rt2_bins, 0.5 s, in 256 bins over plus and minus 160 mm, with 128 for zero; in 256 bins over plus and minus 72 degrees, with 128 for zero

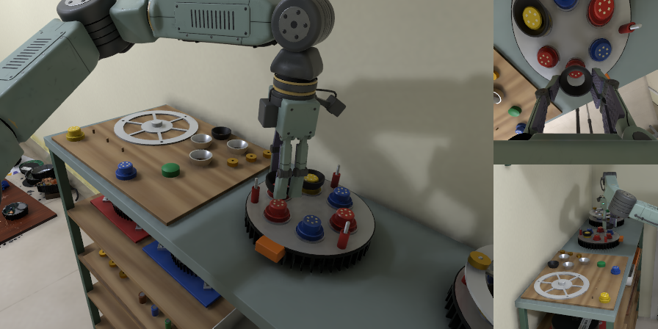R 637 -209 124, 0 0 -100, -58 -81 0, 53. Base. Camera 208 -468 433, 68 53 -50, 64 -76 7

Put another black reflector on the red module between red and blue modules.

0 129 129 113 128 128 128 153 128 128 128
